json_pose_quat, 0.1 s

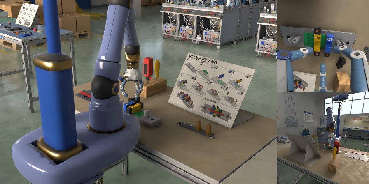R 377 158 105, 3 -2 -100, 42 91 -1, 57, tips 0 -37 140, 33 19 143, -31 18 139. Base. Camera -710 -935 716, 67 65 -36, 70 -71 0
{"arm": {"position": [0.377, 0.158, 0.105], "rotation": [0.016, 0.216, 0.976, -0.007], "gripper": 0.057, "thumb": [0.000, -0.037, 0.140], "index": [0.033, 0.019, 0.143], "middle": [-0.031, 0.018, 0.139]}, "base": [0.000, 0.000, 0.000]}

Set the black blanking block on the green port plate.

{"arm": {"position": [0.390, 0.172, 0.108], "rotation": [0.008, 0.374, 0.927, -0.002], "thumb": [0.000, -0.038, 0.139], "index": [0.034, 0.020, 0.141], "middle": [-0.032, 0.019, 0.138]}}
